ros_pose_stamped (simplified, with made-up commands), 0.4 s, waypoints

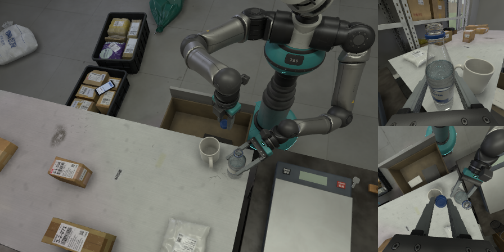R 438 -186 488, -2 -1 -100, 50 86 -2, 31. L 515 -130 330, 66 -67 -34, -71 -70 -1, 57. Camera 862 -102 1274, -43 -22 -88, -30 95 -9
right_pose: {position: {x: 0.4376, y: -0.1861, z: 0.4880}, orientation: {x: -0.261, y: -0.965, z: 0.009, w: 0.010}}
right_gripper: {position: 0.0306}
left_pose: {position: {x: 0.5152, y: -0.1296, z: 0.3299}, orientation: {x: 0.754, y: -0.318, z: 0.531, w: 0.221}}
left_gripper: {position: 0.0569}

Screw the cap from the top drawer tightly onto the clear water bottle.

right_pose: {position: {x: 0.4952, y: -0.1276, z: 0.4813}, orientation: {x: -0.049, y: -0.999, z: 0.003, w: 0.004}}
right_gripper: {position: 0.0232}
left_pose: {position: {x: 0.5147, y: -0.1294, z: 0.3271}, orientation: {x: 0.756, y: -0.316, z: 0.530, w: 0.218}}
left_gripper: {position: 0.0503}
